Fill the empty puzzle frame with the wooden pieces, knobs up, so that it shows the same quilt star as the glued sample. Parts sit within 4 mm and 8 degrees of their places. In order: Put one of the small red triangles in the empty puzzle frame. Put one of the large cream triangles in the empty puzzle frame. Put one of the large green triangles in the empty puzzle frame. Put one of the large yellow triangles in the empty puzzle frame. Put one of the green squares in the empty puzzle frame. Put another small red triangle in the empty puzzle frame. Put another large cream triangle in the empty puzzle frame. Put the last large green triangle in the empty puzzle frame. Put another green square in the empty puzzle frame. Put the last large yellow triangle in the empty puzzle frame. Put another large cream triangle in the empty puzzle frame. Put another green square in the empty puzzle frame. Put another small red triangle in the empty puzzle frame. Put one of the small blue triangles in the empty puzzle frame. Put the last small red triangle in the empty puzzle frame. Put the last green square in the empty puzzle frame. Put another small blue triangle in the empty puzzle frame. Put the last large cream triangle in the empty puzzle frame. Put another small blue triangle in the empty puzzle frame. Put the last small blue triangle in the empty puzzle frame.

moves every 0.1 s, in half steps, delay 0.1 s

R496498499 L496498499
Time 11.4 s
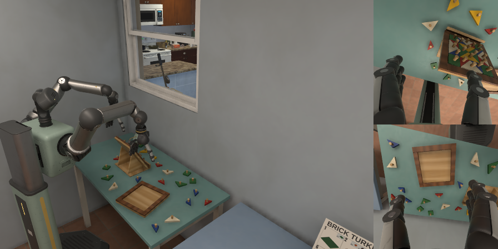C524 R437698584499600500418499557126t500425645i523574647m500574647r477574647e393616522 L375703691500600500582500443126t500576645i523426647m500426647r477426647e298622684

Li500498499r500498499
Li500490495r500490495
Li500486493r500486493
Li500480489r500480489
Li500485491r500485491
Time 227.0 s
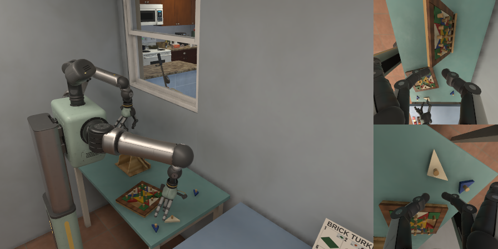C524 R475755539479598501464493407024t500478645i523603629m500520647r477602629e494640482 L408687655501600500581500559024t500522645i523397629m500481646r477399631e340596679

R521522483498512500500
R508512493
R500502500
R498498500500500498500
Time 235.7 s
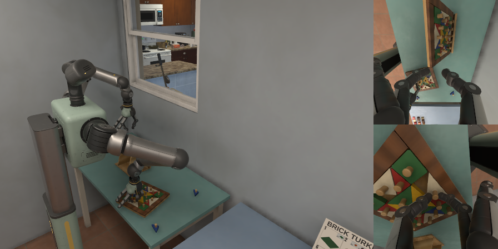C524 R424762565489598515409496460011t500484646i523592638m500512647r477595635e490663515 L408688656501600500581500559024t500522645i523397629m500481646r477399631e340596679

Rt500499500i500501500m500502500
R500498498t500498500
R500488498t500494500m500505500r500501500
R502474496500498500500t500493500i500504497m500507500r500504497
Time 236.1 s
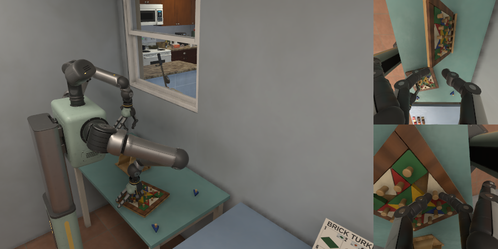C524 R424762565489598514409496460014t500483646i523593637m500514647r477595635e490663515 L408688656501600500581500559024t500522645i523397629m500481646r477399631e340596679

R511462483498492500500t500496499m500506499r500505496
R524458468496484498500i500508493r500504496
R544470443494470496500i500505496
R563488419492458497500
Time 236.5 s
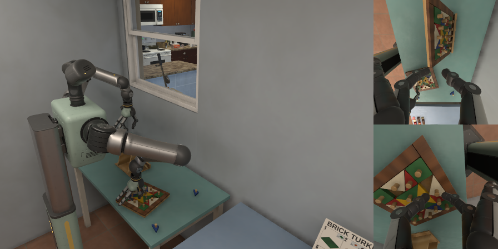C524 R428754560489599512413496451024t500478645i523598634m500520646r477597634e492657513 L407688656501600499581500559024t500522645i523397629m500481646r477399631e340596679

R574498405490452497500i500504496e510452407
R575500401488450495500i500504497
R575500403489450493500i500503497
R575500403491450493500m500499500e481480395
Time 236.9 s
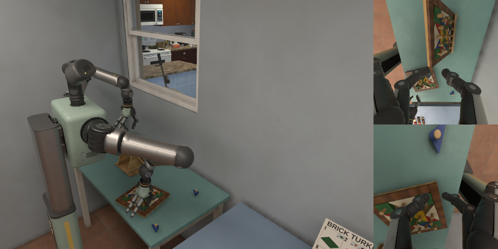C524 R445753539490600500436494423025t500478645i523600631m500520646r477597634e494647493 L408687655501600500581500559024t500522645i523397629m500481646r477399631e340596679

R564508415491456493500r500504496e478494409
R551518430493464492500e480498437
R531522456496476494500e488504467
R516520477498488496500e491510487
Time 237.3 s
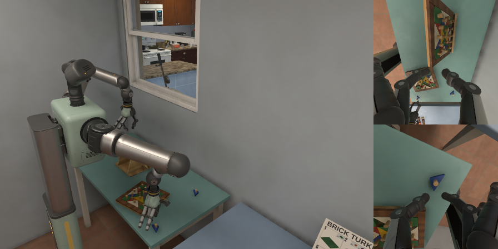C524 R458756522496600494461493408024t500478645i523603629m500520646r477596635e490644473 L408687655501600500581500559024t500522645i523397629m500481646r477399631e340596679

R506510494e496508496
R500502498
hold
hold
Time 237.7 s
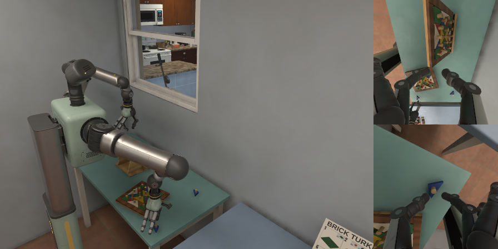C524 R459758521497600493464492407024t500478645i523603629m500520646r477596635e489646470 L408688656500600500581500559024t500522645i523397629m500481646r477399631e340596679

hold
hold
R498498502
hold
hold
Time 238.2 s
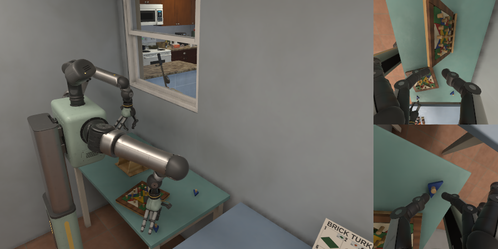C524 R459758521497600493464492407024t500478645i523603629m500520646r477596635e489646470 L408687655500600500581500559024t500522645i523397629m500481646r477399631e340596679

R498500500
hold
hold
R498498500
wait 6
R498510498500498500500
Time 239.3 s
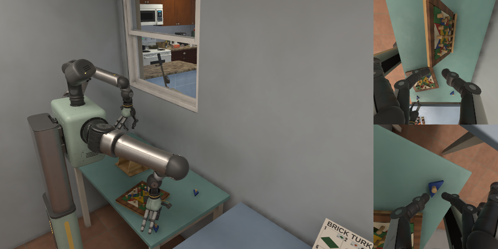C524 R459758521497600493464492407024t500478645i523603629m500520646r477596635e489646471 L408687655500600500581500559024t500522645i523397629m500481646r477399631e340596679

R500520498500496500500
R500526498
R500526498
R498518498
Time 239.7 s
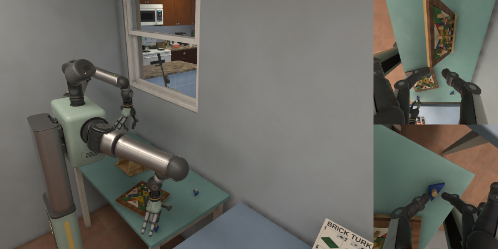C524 R459763521497600493466492406024t500478645i523603629m500520646r477596635e489648472 L408687655501600500581500559024t500522645i523397629m500481646r477399631e340596679

R498508498
hold
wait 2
Rt500503500m500497500r500506494
Rt500504500m500496500
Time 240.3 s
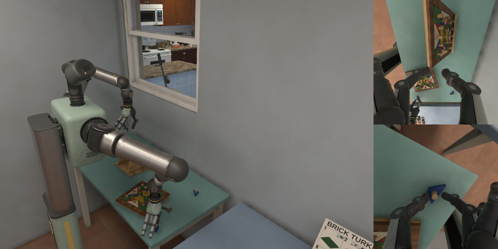C524 R459765521497600493466492406024t500478645i523603629m500520646r477596635e489649472 L408687655501600500581500559024t500522645i523397629m500481646r477399631e340596679

Rm500496500
Rt500504500m500496500
Rt500504500m500496500
Rt500504500m500496500
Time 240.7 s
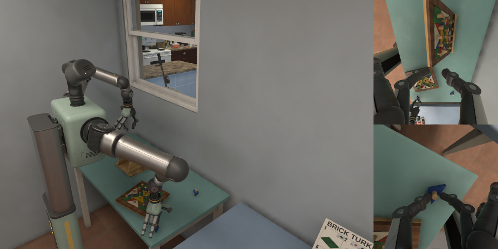C524 R459765521497600493466492406015t500482645i523603629m500515646r477598633e489649472 L408687655500600500581500559024t500522645i523397629m500481646r477399631e340596679

Rt500504500m500496500
Rt500499500m500498500
Rt500501499i500498502m500497498r500504497
R498500498i500495504m500497498r500502498
R498494498t500503499i500494505m500496499r500501499
R498484500i500494504r500499501
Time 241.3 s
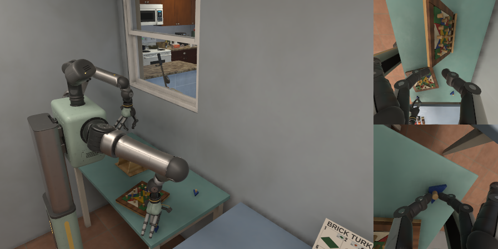C524 R459765521497600493466492406011t500484645i523602630m500512646r477599632e489649472 L408687655500600500581500559024t500522645i523397629m500481646r477399631e340596679

R494464506i500496503r500496503
R489440517500504500500r500497503
R477436538500508500500
R458452561500514500500e526496584
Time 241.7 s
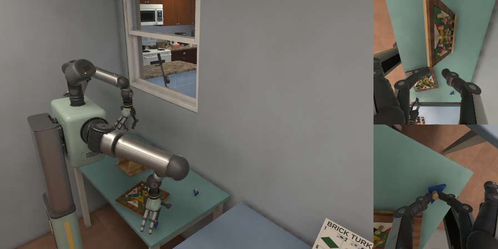C524 R458757523497600493464493407010t500484644i523595635m500512647r477597634e489646472 L408687655500600500581500559024t500522645i523397629m500481646r477399631e340596679

R448472582500518500500e528508620
R441488596500522500500e520520643
R437498599500522500500i500499501r500501499e506528644
R433500597500522502500e490530639
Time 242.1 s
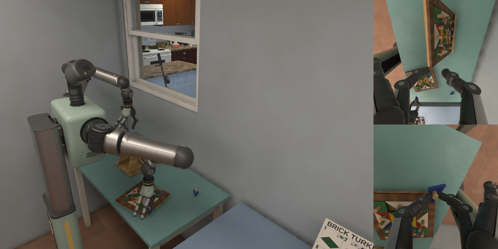C524 R448750539497600494452493412010t500484644i523595635m500512647r477596635e495648495 L408687656500600500581500559024t500522645i523397629m500481646r477399631e340596679

R436504593500522502500e483516631
R447510576500520500500r500499501e480500616
R464510555502514500500e481498577
R480508529e487506537
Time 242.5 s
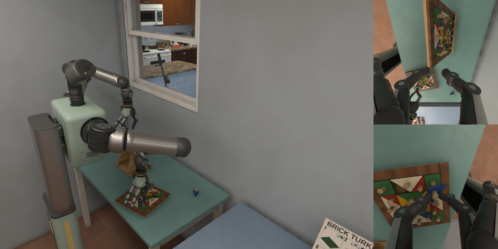C524 R435752559495600493439492421010t500484644i523594636m500512647r477597634e492651524 L407688656500600500581500559024t500522645i523397629m500481646r477399631e340596679

R493506509500502500500r500501499
R498502500
hold
R500498498502500500500
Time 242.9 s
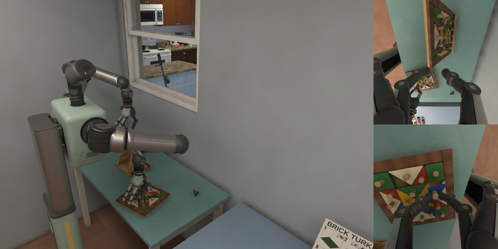C524 R432753564495600493437492423010t500484644i523594636m500512647r477596635e490652530 L408687656501600500581500559024t500522645i523397629m500481646r477399631e340596679

hold
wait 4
R500500496
hold
R500500496
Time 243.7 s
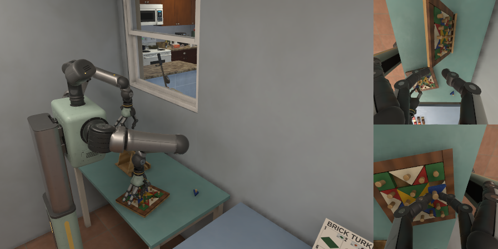C524 R432753563495600494437492423010t500484644i523594636m500512647r477595636e490652529 L408688656501600499581500559024t500522645i523397629m500481646r477399631e340596679

hold
hold
R500498498
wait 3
R500510498494500504500
R502520498490500507500
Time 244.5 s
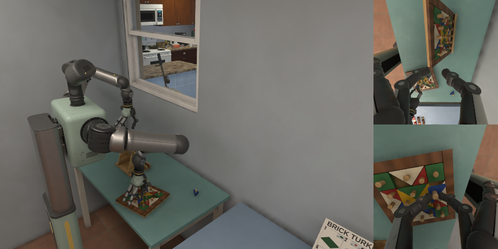C524 R432753563495600494437492423010t500484644i523594636m500512647r477595636e490652529 L408688656501600500581500559024t500522645i523397629m500481646r477399631e340596679

R500524498492500505500
R500520498496500502500
R500514498
R500508496
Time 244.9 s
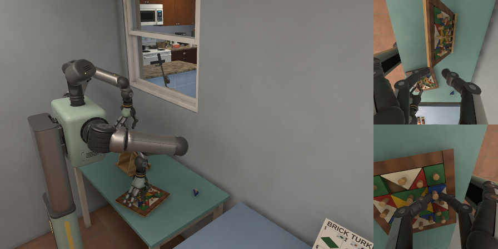C524 R433758563492599489437486424010t500484644i523594636m500512647r477595636e489655530 L408688656501600499581500559024t500522645i523397629m500481646r477399631e340596679

R498506498
R498506498
R500508498
R500510498
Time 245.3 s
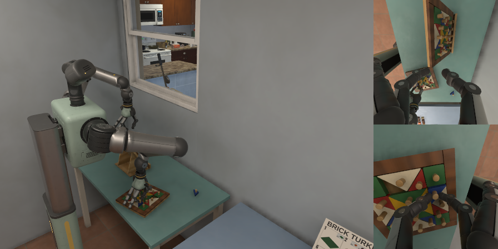C524 R433760563491599489437486424010t500484644i523594636m500512647r477595636e489656530 L407687656501600500581500559024t500522645i523397629m500481646r477399631e340596679

R500508498
R500506498
hold
R498502498
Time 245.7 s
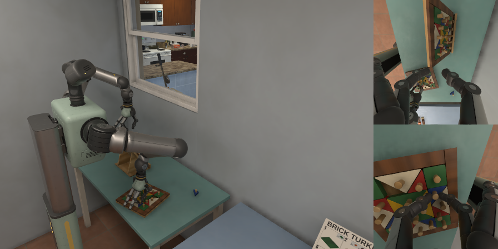C524 R433762563491599489437486424010t500484644i523594636m500512647r477595636e488657530 L408688656501600500581500559024t500522645i523397629m500481646r477399631e340596679

hold
hold
R500498498
hold
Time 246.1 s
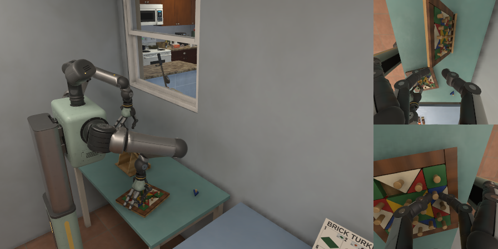C524 R433762563491599489437486424010t500485644i523594636m500512647r477595636e488658530 L408688656501600500581500559024t500522645i523397629m500481646r477399631e340596679

Rt500501500r500502498
R500500498m500499500r500501499
Rt500499500m500501500r500501500
hold
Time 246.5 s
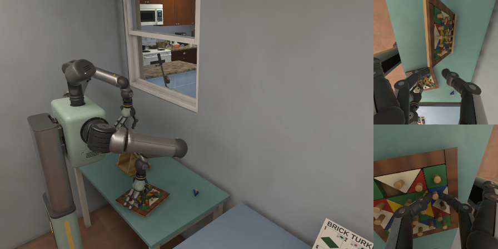C524 R433762563491599489437486424010t500484645i523594636m500512647r477594637e488657530 L408688656501600500581500559024t500522645i523397629m500481646r477399631e340596679

Rt500498500m500501500
Rm500501500r500501500
R500498498t500496500m500503500r500501500
R500486498t500493500i500503498m500507500r500502498
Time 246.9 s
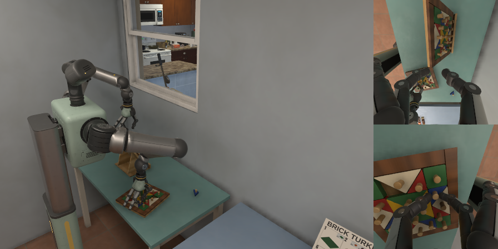C524 R433762563491599489437486424013t500483644i523594636m500514647r477596635e488657530 L408688656501600500581500559024t500522645i523397629m500481646r477399631e340596679

R504474500t500493500i500506496r500504496
R521462507500498498500t500497501i500506495m500504500r500506495
R543458515i500505496r500506495
R574474527498496496500t500501500i500504497
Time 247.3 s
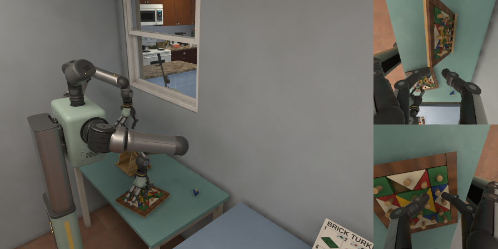C524 R436756565492599489438486423025t500477645i523599633m500520647r477600632e490654529 L407688656501600500581500559024t500522645i523397629m500481646r477399631e340596679

R601490535497494492500t500501500
R613498540497494492500r500501499e504468506
R617500542497494492500i500501499e501470514
R621498544497494490500
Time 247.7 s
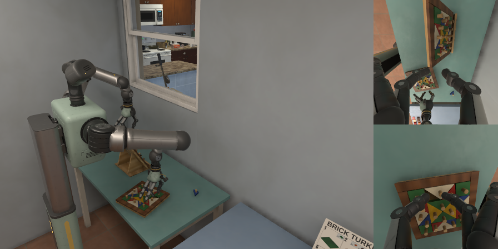C524 R459754573497599486440487421024t500478645i523602629m500520647r477602629e492646528 L408687656501600500581500559024t500522645i523397629m500481646r477399631e340596679

R617498542497494490500
R619498544497494490500
R619498544497494490500
R619498542499494490500
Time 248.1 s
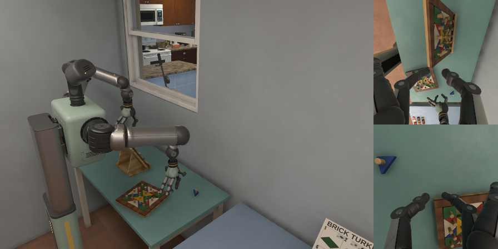C524 R482754582503599484443489419024t500478645i523603629m500520647r477602629e491642533 L408688656501600500581500559024t500522645i523397629m500481646r477399631e340596679

R615500540499494490500
R605506537499494492500
R584516530499496492500
R555520518500496494500
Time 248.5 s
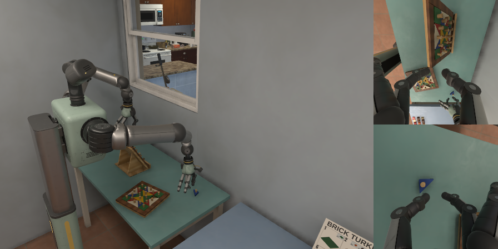C524 R509755592510598483446491416024t500478645i523603629m500520647r477602629e486643543 L408688656501600500581500559024t500522645i523397629m500481646r477399631e340596679

R527520508
R508512501
hold
hold
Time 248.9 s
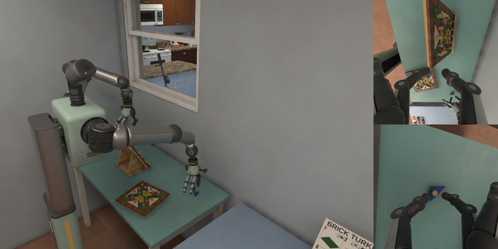C524 R515758594511598483447492416024t500478645i523603629m500520647r477602629e482648549 L407688656501600500581500559024t500522645i523397629m500481646r477399631e340596679

hold
R500500496
hold
R498498496
hold
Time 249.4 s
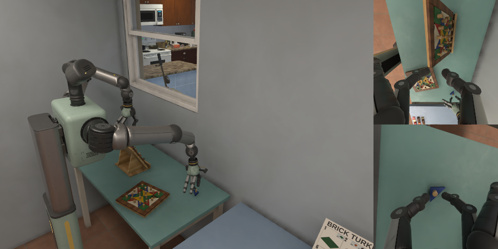C524 R515759594512598483447492416024t500478645i523603629m500520647r477602629e482648549 L408688656501600499581500559024t500522645i523397629m500481646r477399631e340596679

hold
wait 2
R496508498
R494520498
R494526496
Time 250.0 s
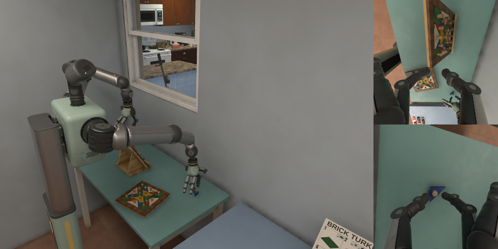C524 R515759594512598483447492416024t500478645i523603629m500520647r477602629e482648549 L408688656501600500581500559024t500522645i523397629m500481646r477399631e340596679

R498524496
R498516498
R498508496
R500502496
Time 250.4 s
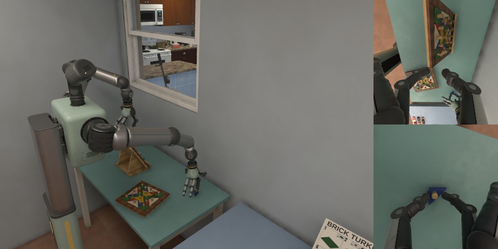C524 R514765594512598483447492416024t500478645i523603629m500520647r477602629e479652551 L408688656501600500581500559024t500522645i523397629m500481646r477399631e340596679

hold
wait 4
R498496496
hold
hold
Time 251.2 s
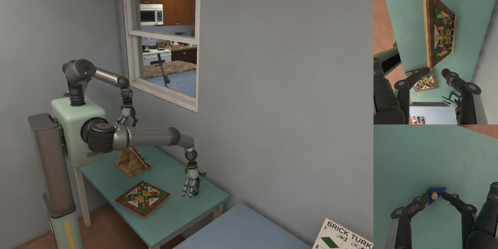C524 R514765594512598483447492416024t500478645i523603629m500520647r477602629e479653551 L408688656501600499581500559024t500522645i523397629m500481646r477399631e340596679

hold
Rt500504500m500496500
Rt500505500m500494500
Rt500505500
Rt500505500m500494500
Rt500505500m500494500
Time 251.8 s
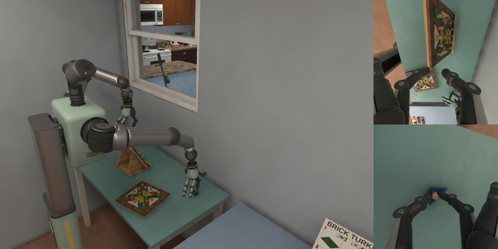C524 R514765594512598483447492416014t500483645i523603629m500515647r477602629e479652551 L408688656501600499581500559024t500522645i523397629m500481646r477399631e340596679

Rt500505500m500494500
Rt500502499m500496498
Ri500496503m500495497r500497503
R500492496i500495504r500495505
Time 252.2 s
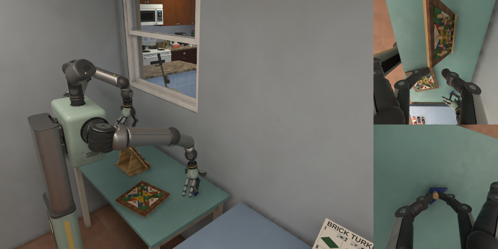C524 R514765594512598483447492416010t500485645i523602629m500512648r477602629e479652551 L407688656501600500581500559024t500522645i523397629m500481646r477399631e340596679

R498480496i500494505m500496498r500494505
R492458495500496498500m500497499r500498502
R477434492500486500500i500497503r500499501
R457434487500470502500t500503499i500498502r500499501e532430464
